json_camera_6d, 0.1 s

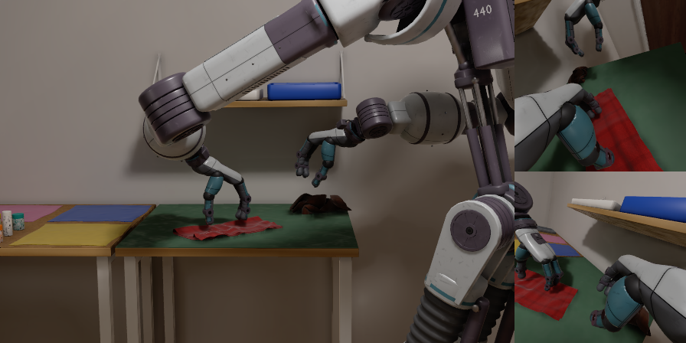R 144 10 2058, -36 90 24, -53 -41 74, 44, tips 21 26 153, 30 90 154, 6 91 154. L -83 118 2008, 1 99 15, -81 10 -59, 83, tips 21 -6 153, 30 -110 155, 6 -110 155. Base. Camera 1202, -1 -99 -14
{"right": {"position": [0.144, 0.010, 2.058], "rotation": [-0.768, -0.143, -0.624, -0.527, -0.413, 0.743], "gripper": 0.044, "thumb": [0.021, 0.026, 0.153], "index": [0.030, 0.090, 0.154], "middle": [0.006, 0.091, 0.154]}, "left": {"position": [-0.083, 0.118, 2.008], "rotation": [0.593, 0.108, -0.798, -0.805, 0.098, -0.585], "gripper": 0.083, "thumb": [0.021, -0.006, 0.153], "index": [0.030, -0.110, 0.155], "middle": [0.006, -0.110, 0.155]}, "base": [0.000, 0.000, 0.000]}

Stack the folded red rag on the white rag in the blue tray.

{"right": {"position": [0.144, 0.010, 2.058], "rotation": [-0.768, -0.144, -0.624, -0.527, -0.413, 0.743], "gripper": 0.044, "thumb": [0.021, 0.027, 0.153], "index": [0.030, 0.090, 0.154], "middle": [0.006, 0.091, 0.154]}, "left": {"position": [-0.083, 0.125, 2.009], "rotation": [0.593, 0.108, -0.798, -0.805, 0.096, -0.586], "gripper": 0.084, "thumb": [0.021, -0.006, 0.153], "index": [0.030, -0.110, 0.154], "middle": [0.006, -0.110, 0.155]}, "base": [0.000, 0.000, 0.000]}
